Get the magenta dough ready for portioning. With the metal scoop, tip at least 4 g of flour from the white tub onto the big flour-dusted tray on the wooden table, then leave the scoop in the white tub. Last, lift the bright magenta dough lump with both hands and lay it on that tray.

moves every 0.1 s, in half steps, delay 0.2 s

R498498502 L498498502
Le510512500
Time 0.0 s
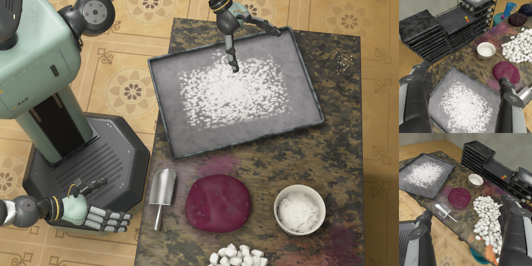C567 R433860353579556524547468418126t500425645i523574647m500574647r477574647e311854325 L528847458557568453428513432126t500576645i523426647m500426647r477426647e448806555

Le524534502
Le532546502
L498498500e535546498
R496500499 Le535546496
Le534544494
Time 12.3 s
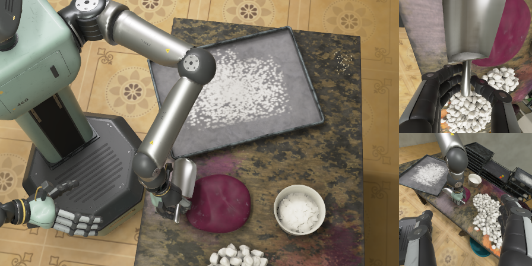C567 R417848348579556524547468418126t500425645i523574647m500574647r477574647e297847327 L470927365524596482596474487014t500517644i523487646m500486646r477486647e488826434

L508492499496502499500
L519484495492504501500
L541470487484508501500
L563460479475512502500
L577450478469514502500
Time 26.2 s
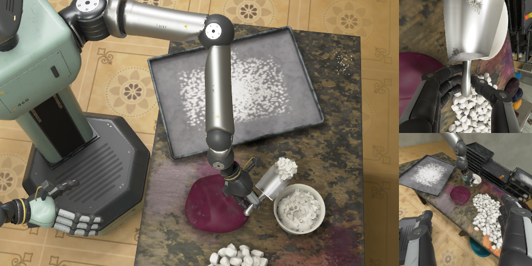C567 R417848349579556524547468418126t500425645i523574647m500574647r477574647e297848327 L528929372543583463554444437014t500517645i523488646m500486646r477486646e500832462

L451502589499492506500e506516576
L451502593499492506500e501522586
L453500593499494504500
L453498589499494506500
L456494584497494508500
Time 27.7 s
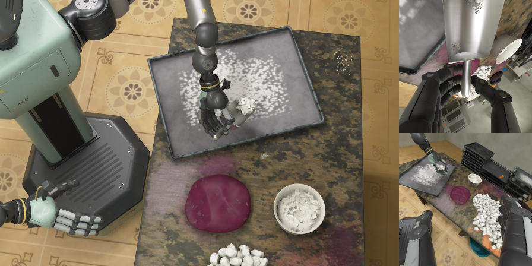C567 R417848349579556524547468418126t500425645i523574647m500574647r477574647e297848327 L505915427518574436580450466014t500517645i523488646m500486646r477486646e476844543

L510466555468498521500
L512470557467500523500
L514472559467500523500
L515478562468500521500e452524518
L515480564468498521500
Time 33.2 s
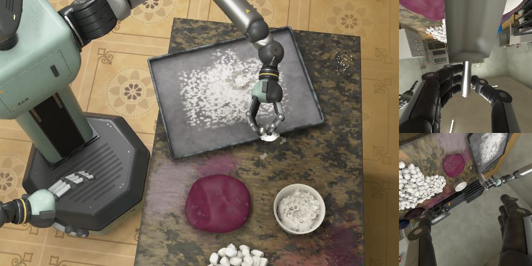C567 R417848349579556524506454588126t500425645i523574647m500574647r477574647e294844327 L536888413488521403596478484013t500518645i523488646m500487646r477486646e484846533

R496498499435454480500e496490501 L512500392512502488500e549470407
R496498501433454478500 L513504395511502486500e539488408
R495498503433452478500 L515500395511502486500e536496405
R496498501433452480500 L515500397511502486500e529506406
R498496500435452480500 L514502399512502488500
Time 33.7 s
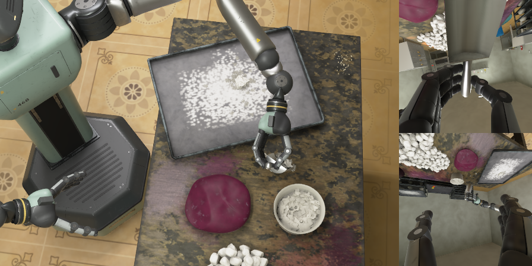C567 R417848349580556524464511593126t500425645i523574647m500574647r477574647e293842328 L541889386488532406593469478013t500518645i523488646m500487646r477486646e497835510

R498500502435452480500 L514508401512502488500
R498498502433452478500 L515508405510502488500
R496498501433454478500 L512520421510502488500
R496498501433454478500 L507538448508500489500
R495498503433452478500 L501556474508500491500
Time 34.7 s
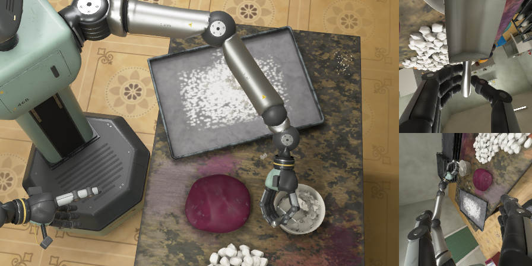C567 R417848349579556525451582472126t500425645i523574647m500574647r477574647e291839328 L546909353492549413586458469013t500518645i523488646m500487646r477486646e502841471

R496498501477484492500 L498534502508500491500
L496530499507500493500
R498498502498498500500 L498526502505498493500
L498518502503498494500
L497510504503500496500
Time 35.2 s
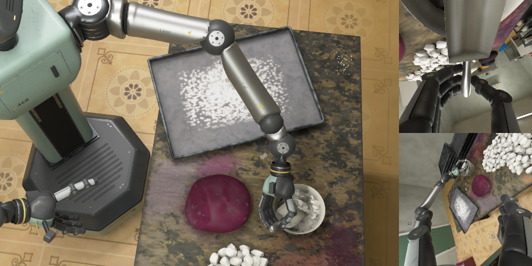C567 R417848349580556524463576447126t500425645i523574647m500574647r477574647e290838328 L545920353496554416583455467013t500518645i523488646m500487646r477486646e501845467

hold
hold
hold
hold
hold
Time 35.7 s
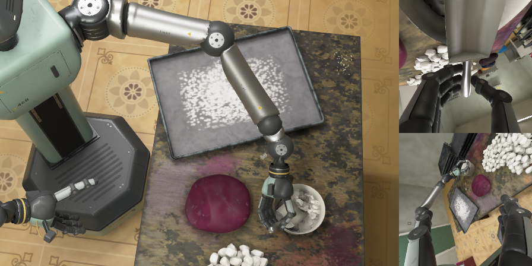C567 R417848349579556524463576447126t500425645i523574647m500574647r477574647e291838328 L546922353497556417582454466013t500518645i523488646m500487646r477486646e501845466

R496500499
hold
hold
hold
hold
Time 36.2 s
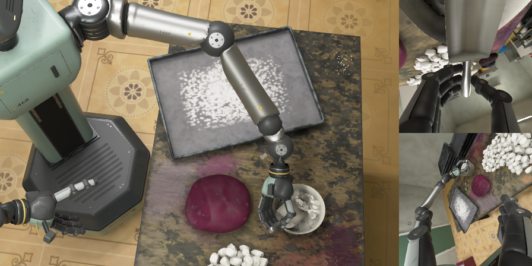C567 R417848348579556524463576447126t500425645i523574647m500574647r477574647e290838328 L546922353497556417582454466013t500518645i523488646m500487646r477486646e501845466

hold
hold
hold
hold
hold
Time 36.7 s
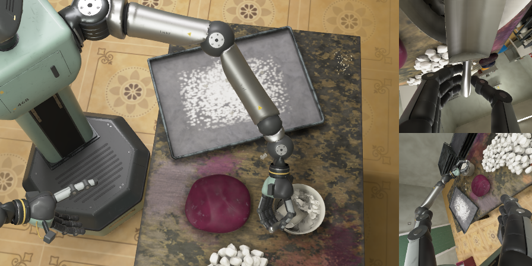C567 R417848348579556524463576447126t500425645i523574647m500574647r477574647e290838328 L546922353497556417582454466013t500518645i523488646m500487646r477486646e501845466

hold
hold
hold
hold
hold
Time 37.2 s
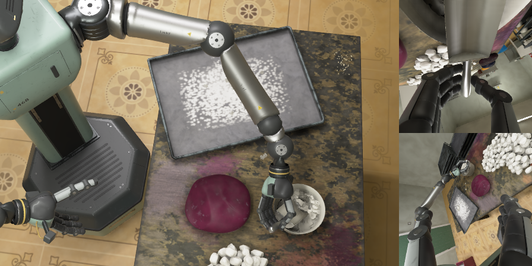C567 R417848348579556524463576447126t500425645i523574647m500574647r477574647e290838328 L546922353497556417582454466013t500518645i523488646m500487646r477486646e501845466

hold
hold
hold
hold
Li500515494
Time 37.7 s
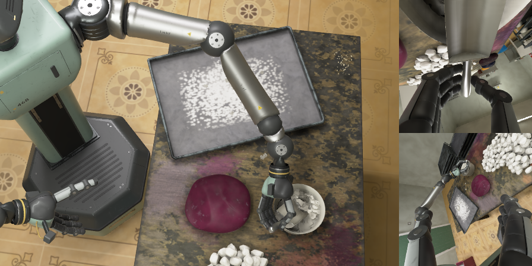C567 R417848348579556524463576447126t500425645i523574647m500574647r477574647e290838328 L546922353497556417582454466013t500518645i523488646m500487646r477486646e501845466

hold
hold
hold
hold
hold
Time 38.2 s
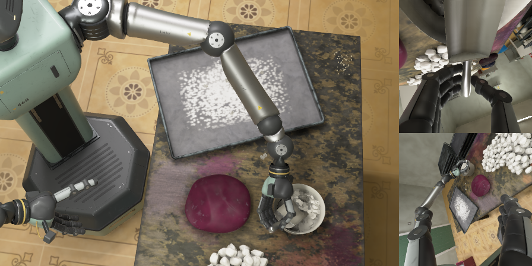C567 R417848348579556524463576447126t500425645i523574647m500574647r477574647e290838328 L546922353497556417582454466013t500518645i523488646m500487646r477486646e501845466

hold
hold
hold
hold
hold
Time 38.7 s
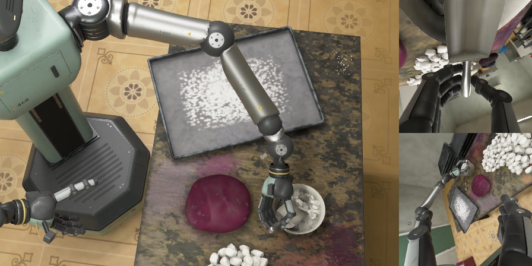C567 R417848348579556524463576447126t500425645i523574647m500574647r477574647e290838328 L546922353497556417582454466013t500518645i523488646m500487646r477486646e501845466

hold
hold
hold
hold
hold
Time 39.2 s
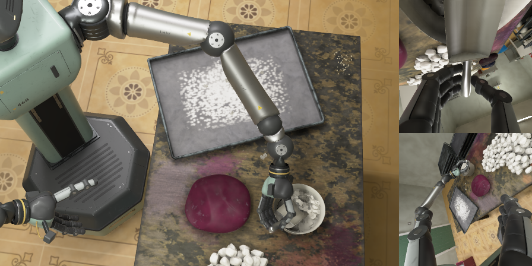C567 R417848348579556524463576447126t500425645i523574647m500574647r477574647e290838328 L546922353497556417582454466013t500518645i523488646m500487646r477486646e501845466

hold
hold
hold
hold
hold
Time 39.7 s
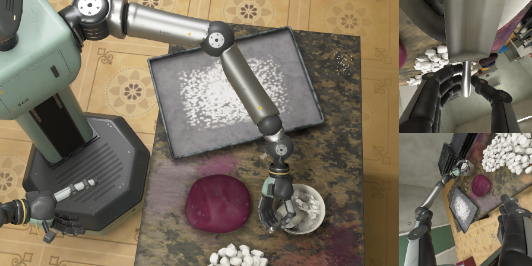C567 R417848348579556524463576447126t500425645i523574647m500574647r477574647e290838328 L546922353497556417582454466013t500518645i523488646m500487646r477486646e501845466

hold
hold
hold
hold
hold
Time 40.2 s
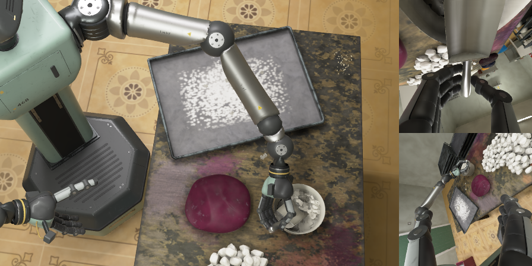C567 R417848348579556524463576447126t500425645i523574647m500574647r477574647e290838328 L546922353497556417582454466013t500518645i523488646m500487646r477486646e501845466

hold
hold
hold
hold
hold
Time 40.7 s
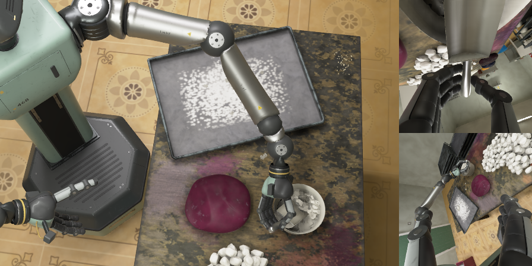C567 R417848348579556524463576447126t500425645i523574647m500574647r477574647e290838328 L546922353497556417582454466013t500518645i523488646m500487646r477486646e501845466

hold
hold
hold
hold
Li500516493
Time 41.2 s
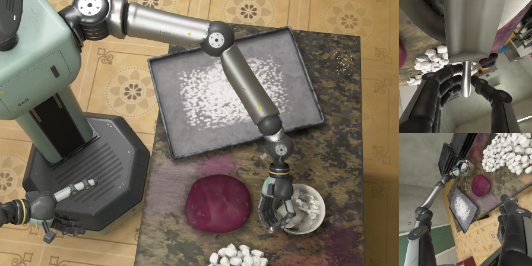C567 R417848348579556524463576447126t500425645i523574647m500574647r477574647e290838328 L546922353497556417582454466013t500518645i523488646m500487646r477486646e501845466

hold
hold
hold
hold
hold
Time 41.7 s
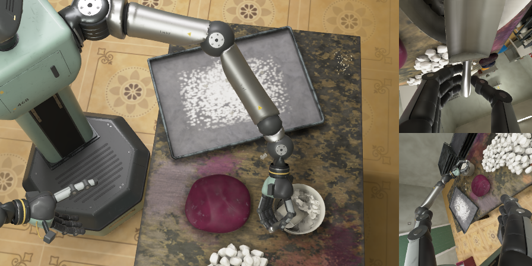C567 R417848348579556524463576447126t500425645i523574647m500574647r477574647e290838328 L546922353497556417582454466013t500518645i523488646m500487646r477486646e501845466

hold
hold
hold
hold
hold
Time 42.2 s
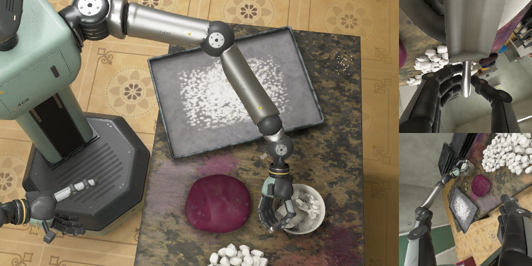C567 R417848348579556524463576447126t500425645i523574647m500574647r477574647e290838328 L546922353497556417582454466013t500518645i523488646m500487646r477486646e501845466

hold
hold
hold
hold
hold
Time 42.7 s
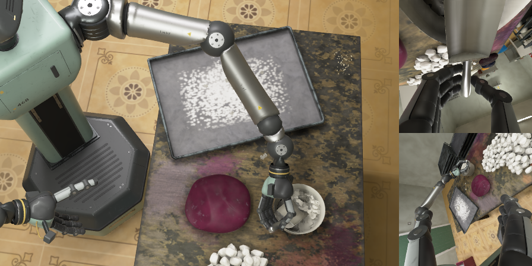C567 R417848348579556524463576447126t500425645i523574647m500574647r477574647e290838328 L546922353497556417582454466013t500518645i523488646m500487646r477486646e501845466

hold
hold
hold
hold
hold
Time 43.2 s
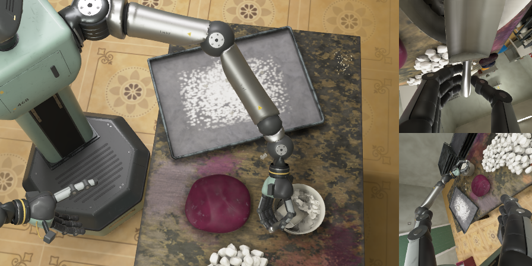C567 R417848348579556524463576447126t500425645i523574647m500574647r477574647e290838328 L546922353497556417582454466013t500518645i523488646m500487646r477486646e501845466

hold
hold
hold
hold
hold
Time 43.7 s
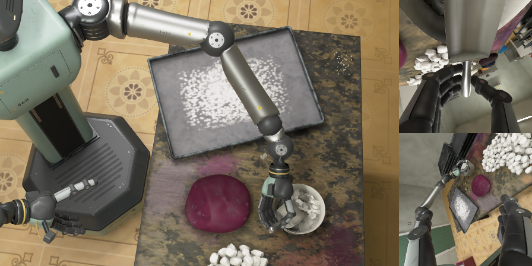C567 R417848348579556524463576447126t500425645i523574647m500574647r477574647e290838328 L546922353497556417582454466013t500518645i523488646m500487646r477486646e501845466

hold
hold
hold
hold
hold
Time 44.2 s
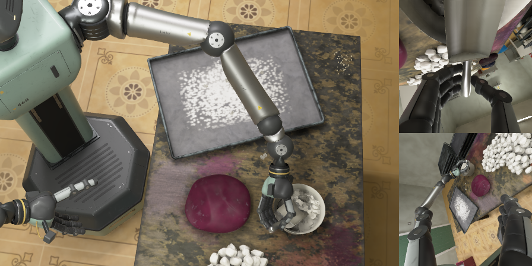C567 R417848348579556524463576447126t500425645i523574647m500574647r477574647e290838328 L546922353497556417582454466013t500518645i523488646m500487646r477486646e501845466

hold
hold
hold
hold
hold
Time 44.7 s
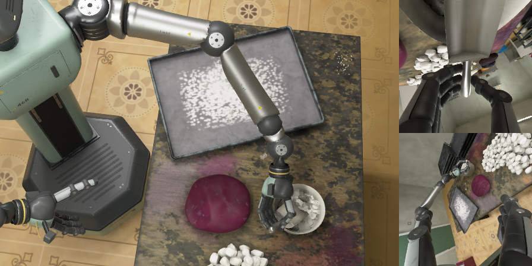C567 R417848348579556524463576447126t500425645i523574647m500574647r477574647e290838328 L546922353497556417582454466013t500518645i523488646m500487646r477486646e501845466

hold
hold
hold
hold
hold
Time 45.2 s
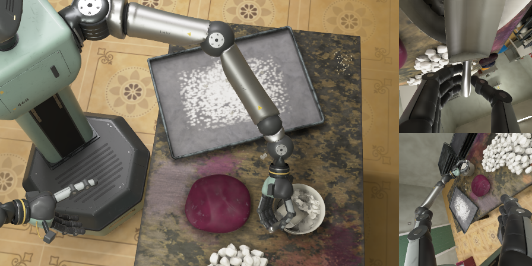C567 R417848348579556524463576447126t500425645i523574647m500574647r477574647e290838328 L546922353497556417582454466013t500518645i523488646m500487646r477486646e501845466

hold
hold
hold
hold
hold
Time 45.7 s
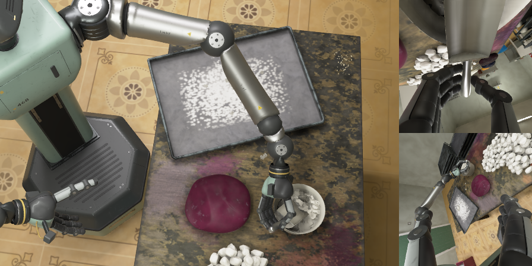C567 R417848348579556524463576447126t500425645i523574647m500574647r477574647e290838328 L546922353497556417582454466013t500518645i523488646m500487646r477486646e501845466

hold
hold
hold
hold
hold
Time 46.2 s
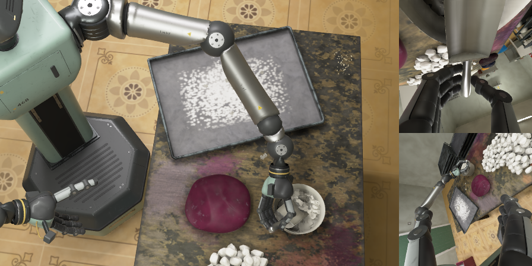C567 R417848348579556524463576447126t500425645i523574647m500574647r477574647e290838328 L546922353497556417582454466013t500518645i523488646m500487646r477486646e501845466

hold
hold
hold
hold
hold
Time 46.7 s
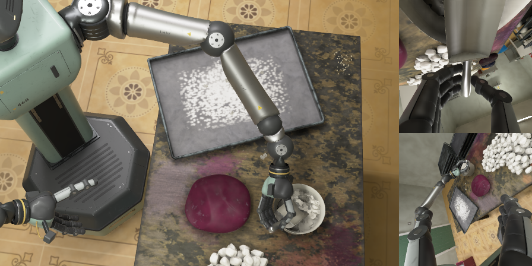C567 R417848348579556524463576447126t500425645i523574647m500574647r477574647e290838328 L546922353497556417582454466013t500518645i523488646m500487646r477486646e501845466

hold
hold
hold
hold
hold
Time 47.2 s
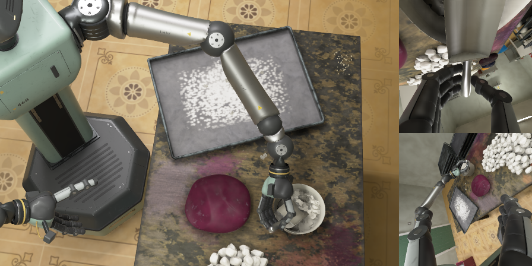C567 R417848348579556524463576447126t500425645i523574647m500574647r477574647e290838328 L546922353497556417582454466013t500518645i523488646m500487646r477486646e501845466

hold
hold
hold
hold
hold
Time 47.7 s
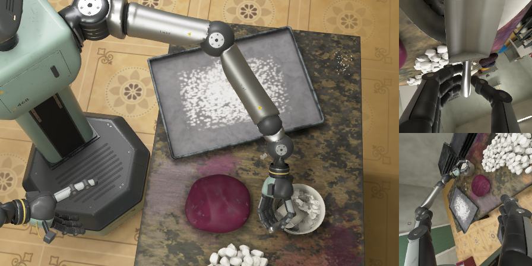C567 R417848348579556524463576447126t500425645i523574647m500574647r477574647e290838328 L546922353497556417582454466013t500518645i523488646m500487646r477486646e501845466

hold
hold
hold
hold
hold
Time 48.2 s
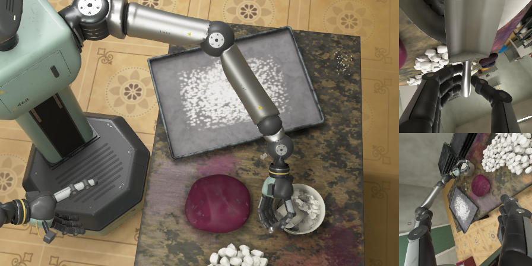C567 R417848348579556524463576447126t500425645i523574647m500574647r477574647e290838328 L546922353497556417582454466013t500518645i523488646m500487646r477486646e501845466

hold
hold
hold
hold
hold
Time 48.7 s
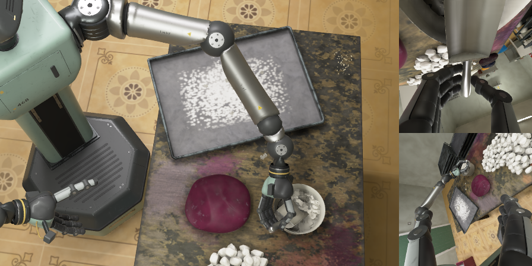C567 R417848348579556524463576447126t500425645i523574647m500574647r477574647e290838328 L546922353497556417582454466013t500518645i523488646m500487646r477486646e501845466

hold
hold
hold
hold
hold
